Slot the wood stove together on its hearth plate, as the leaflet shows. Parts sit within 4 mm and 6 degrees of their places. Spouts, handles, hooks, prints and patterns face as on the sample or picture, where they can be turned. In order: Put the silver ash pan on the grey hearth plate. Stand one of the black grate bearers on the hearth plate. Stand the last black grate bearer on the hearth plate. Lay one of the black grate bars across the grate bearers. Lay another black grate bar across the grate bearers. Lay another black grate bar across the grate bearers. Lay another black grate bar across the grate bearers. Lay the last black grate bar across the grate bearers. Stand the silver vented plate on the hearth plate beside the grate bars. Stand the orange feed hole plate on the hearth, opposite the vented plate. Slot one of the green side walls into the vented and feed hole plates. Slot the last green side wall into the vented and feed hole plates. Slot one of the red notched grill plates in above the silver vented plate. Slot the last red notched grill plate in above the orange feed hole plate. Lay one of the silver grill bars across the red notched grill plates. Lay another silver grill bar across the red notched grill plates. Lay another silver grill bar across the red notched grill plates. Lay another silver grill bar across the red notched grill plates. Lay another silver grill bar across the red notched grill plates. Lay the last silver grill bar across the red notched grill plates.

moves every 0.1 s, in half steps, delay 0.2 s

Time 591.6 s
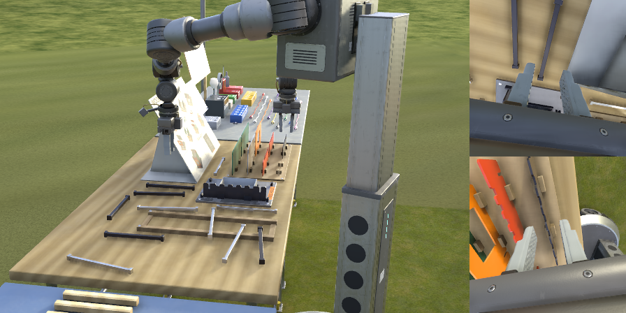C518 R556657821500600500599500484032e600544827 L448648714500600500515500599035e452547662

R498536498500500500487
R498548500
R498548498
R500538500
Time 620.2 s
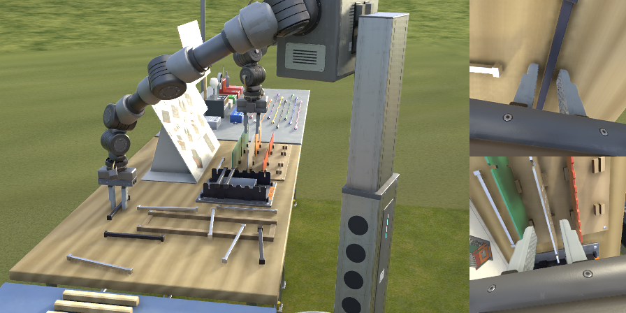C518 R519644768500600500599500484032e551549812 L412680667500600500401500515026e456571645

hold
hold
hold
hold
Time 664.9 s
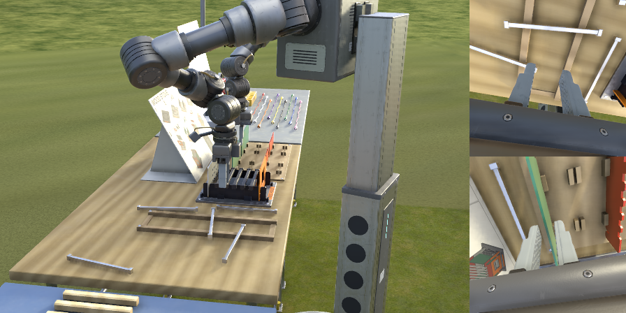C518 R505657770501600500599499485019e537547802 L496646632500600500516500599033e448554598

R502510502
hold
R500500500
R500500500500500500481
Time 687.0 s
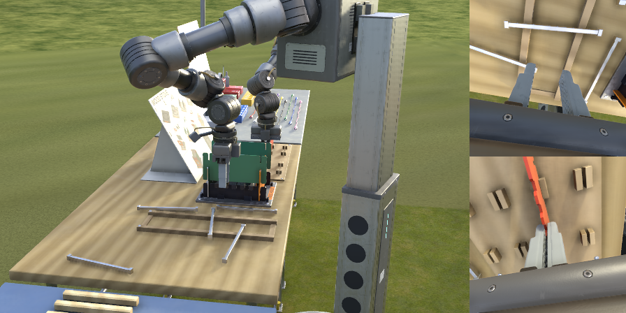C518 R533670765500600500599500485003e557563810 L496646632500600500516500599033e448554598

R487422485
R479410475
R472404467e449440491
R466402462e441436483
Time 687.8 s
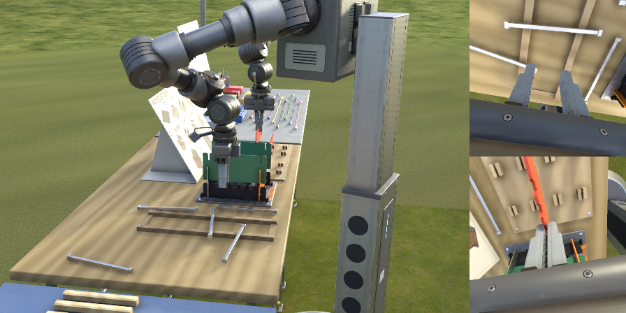C518 R525637756500600500599500484003e544545809 L496646632500600500516500599033e448554598

R438450427e422446432
R431476418e426482420
R427490414e431494418
R429498414e439502417
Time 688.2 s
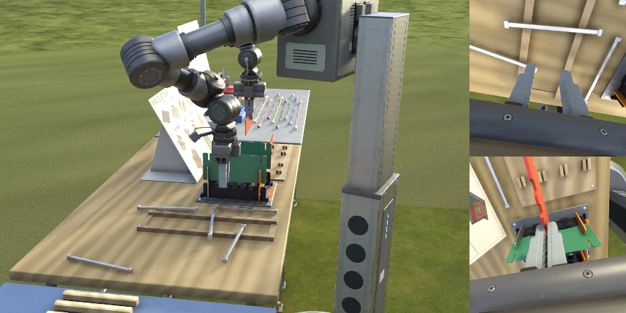C518 R514624743501600500599499484003e530531798 L496646632500600500516500599033e448554598

R429498416e445500415
R429498414e449504409
R429500416e455506408
R436506423e463506416
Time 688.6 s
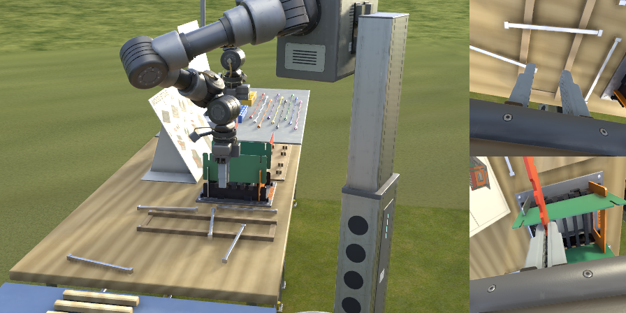C518 R500624726501600500599499484003e517530781 L496646632500600500516500599033e448554598

R444512433
R459512452
R472510469
R487506487
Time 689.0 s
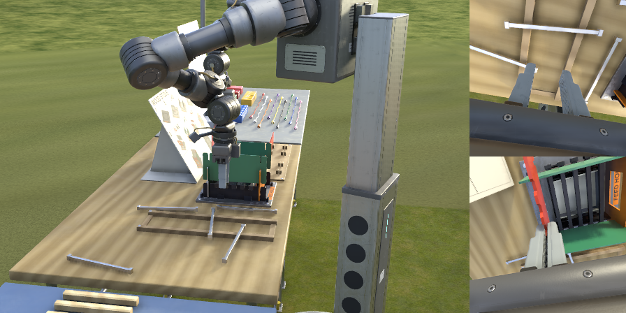C518 R488626711501600500599499485003e509532763 L496646631500600500516500599033e447554598

hold
hold
hold
hold
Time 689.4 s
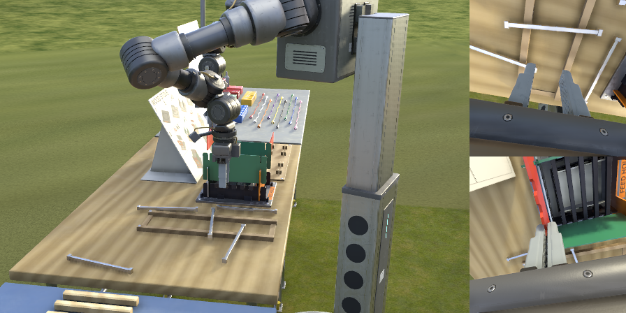C518 R485627708501600500599499485003e508533758 L496646632500600500516500599033e447554598

R502510500
R502522500
R502528500
R500528500
R502530500
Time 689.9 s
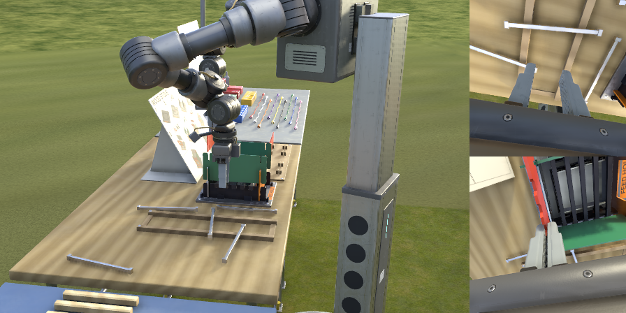C518 R485629708501600500599499484003e508535758 L496646631500600500516500599033e447554598

R502530500
R500530500
R500528498
R502522500
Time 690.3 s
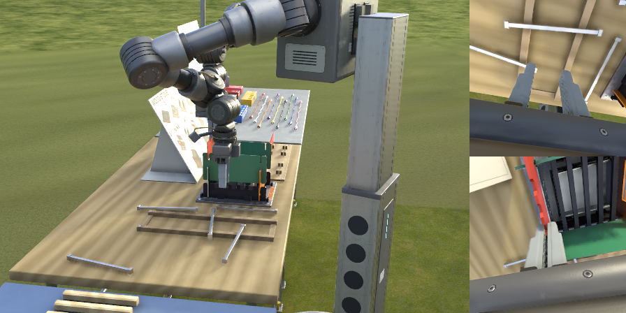C518 R485636708501600500599499484003e508539757 L496646631500600500516500599033e447554598

R502516500
R502510502
R500502500
hold
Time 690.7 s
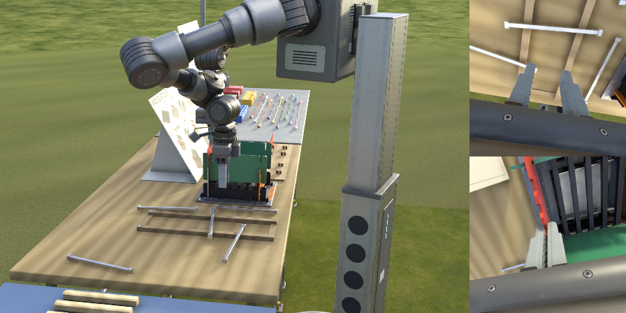C518 R485641708501600500599499485003e509543756 L496646631500600500516500599033e447554598

hold
hold
R500500500500500500515
hold
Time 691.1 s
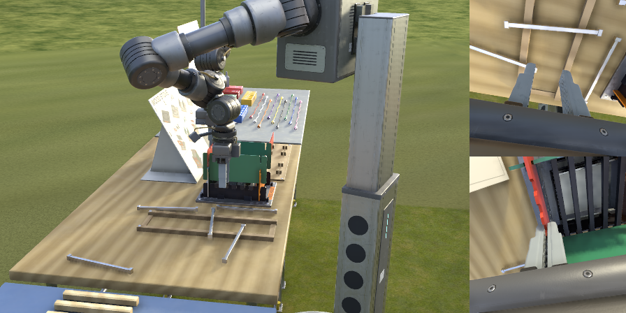C518 R485641708501600500599499485003e509543756 L496646631500600500516500599033e447554598

hold
hold
hold
hold
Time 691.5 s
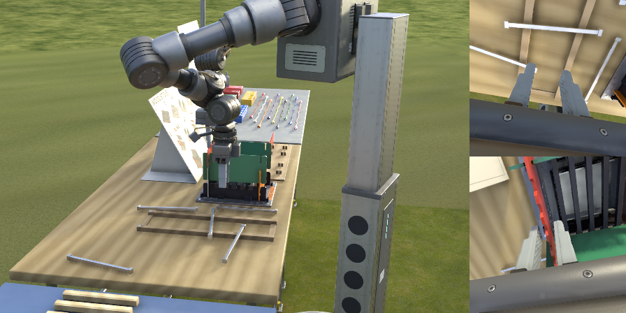C518 R485641708501600500599499485018e509543756 L496646631500600500516500599033e447554598

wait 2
R500482500
R502464502
R507446514
R516444529500500500503e504452538
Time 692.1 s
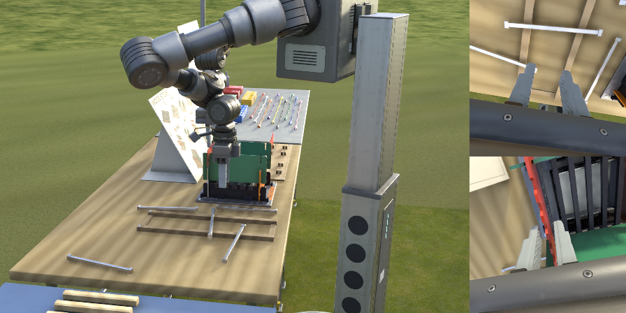C518 R485639708500600500599500485018e509543756 L496646631500600500516500599033e447554598

R527458557
R542480582
R551496599
R552502607
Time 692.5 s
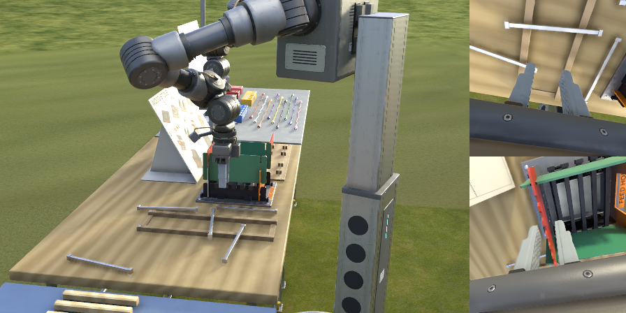C518 R489630715500600500599500485021e510535764 L496646631500600500516500599033e448554598

R552508603
R551514599500500500503e559498591
R553520599e565498589
R551524599
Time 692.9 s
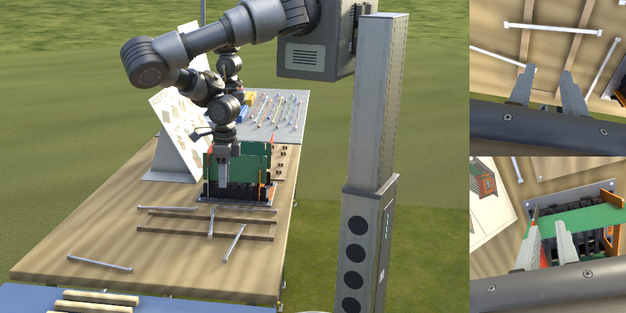C518 R499630736500600500599500485024e519534784 L496646632500600500516500599033e448554598

R551528599
R549530599
R549530599
R551530597500500500503
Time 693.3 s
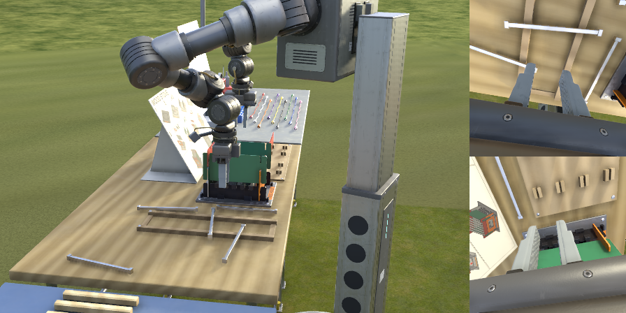C518 R509635756500600500599500485024e533535801 L496646632500600500516500599033e448554598

R551530597e581502554
R551530599502500500505e581502548
R549530599e580504542
R549530597500500500500e584508538
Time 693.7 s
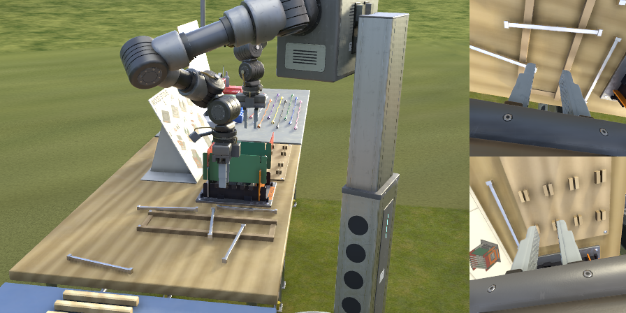C518 R519642777500600500599500485029e550537814 L496646632500600500516500599033e448554598

R549530599e580504532
R551530597e580506528
R551530599e579516522
R549528595500500500503e573520516
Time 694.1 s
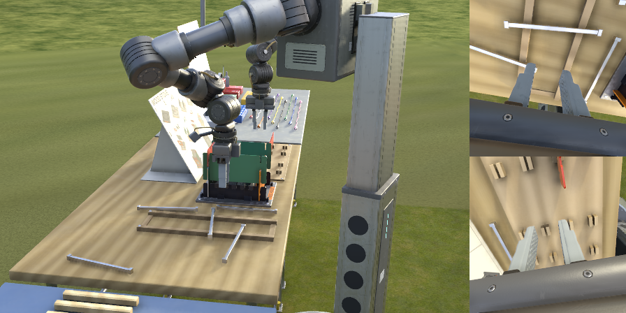C518 R529648797500600500599500485029e566538822 L496646632500600500516500599033e448554598

R547526590e557512511
R540524580
R531518562
R520512543
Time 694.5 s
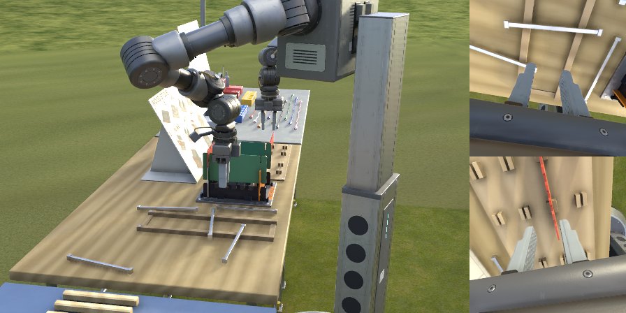C518 R538654816500600499599500485032e580541826 L496645632500600500516500599033e448554598

R511506521
hold
hold
hold
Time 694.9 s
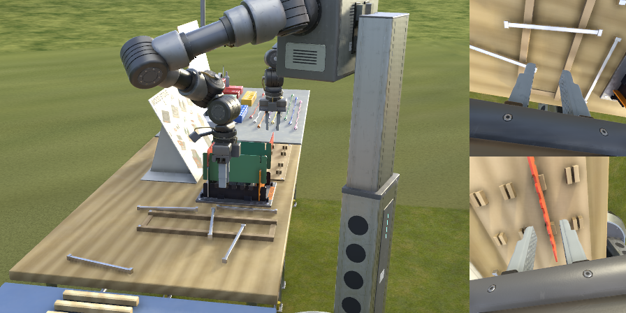C518 R542656824500600499599500485032e585541826 L496646632500600500516500599033e448554598

hold
R498514500500500500493
R496528500500500500487
R496544498
R496548500
R498544500
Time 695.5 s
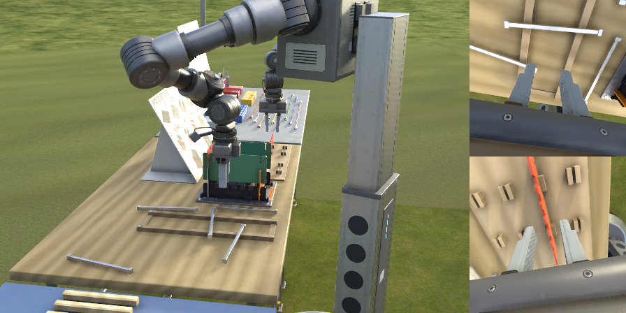C518 R542659823500600499599500485032e583543826 L496646631500600500516500599033e448554598

R500532500
R500522500
R500516500
R500510500
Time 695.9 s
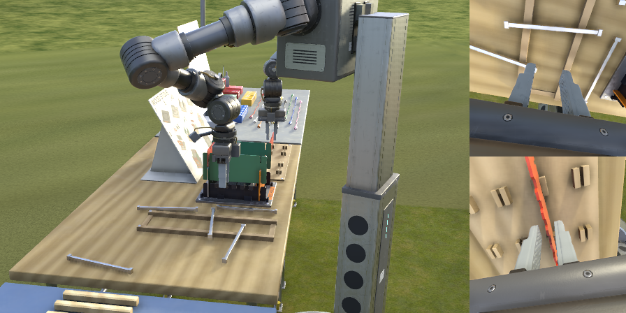C518 R541667823500600499599500485019e580549824 L496646632500600500516500599033e448554598

hold
hold
R500500500502500500481
hold
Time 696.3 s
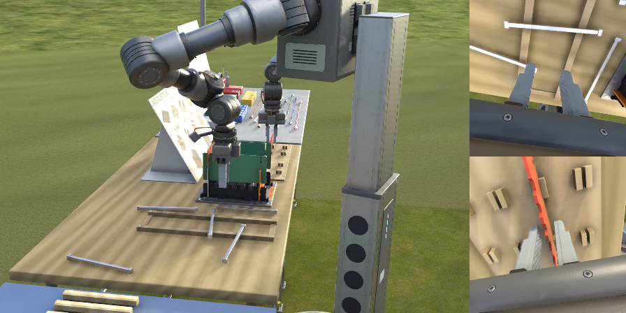C518 R541670823500600499599500485019e580551823 L496646632500600500516500599033e448554598

R500500500500500500500
hold
hold
hold
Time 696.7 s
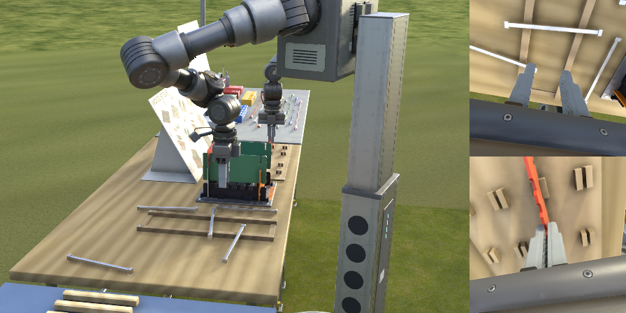C518 R541670823500600500599500485003e580551823 L496646632500600500516500599033e448554598

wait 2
R500480500
R500460494
R496440472e511458513
R493434444
R490434418
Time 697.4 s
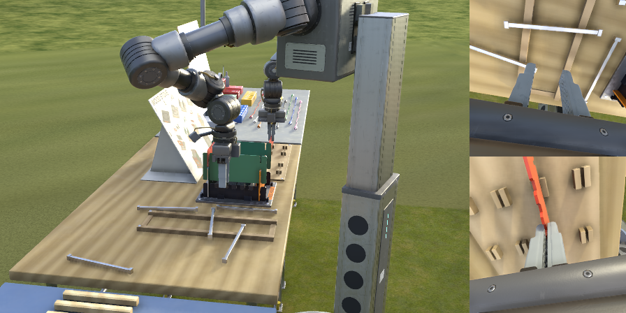C518 R541666823500600500599500485003e581549824 L496646632500600500516500599033e448554598

R485442401
R484446391
R484448391e460484494
R484446393e447482491
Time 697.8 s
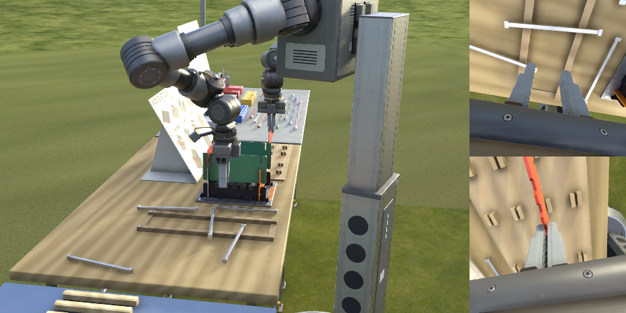C518 R540654809500600500599500485003e581542826 L496646632500600500516500599033e448554598

R486446393e435482485
R486446391
R486446391
R484448393
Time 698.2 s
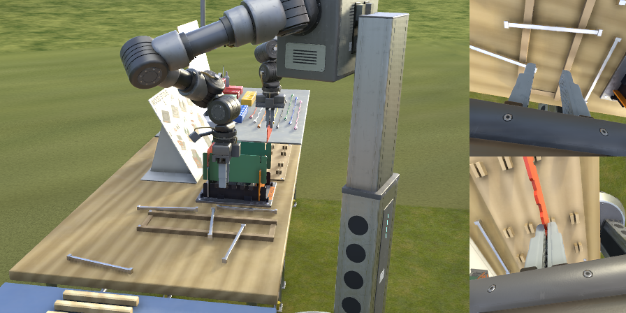C518 R537643787500600500599500485003e572539824 L496646632500600500516500599033e448554598

R484448391
R486448391e389478440
R484450389e382472424
R486460387e381474410
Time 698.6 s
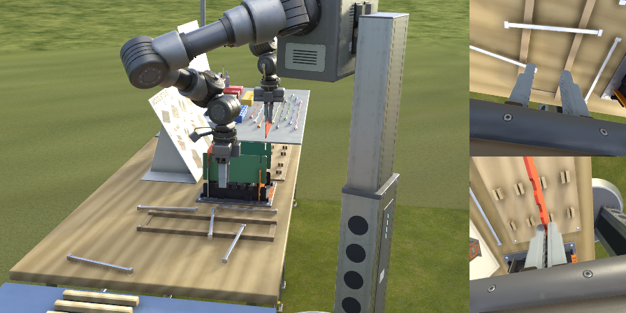C518 R534633765500600500599500485003e553536816 L496646632500600500516500599033e448554598

R486472383e378466390
R486484383e387472376
R484492381e403490371
R485498379e419502370
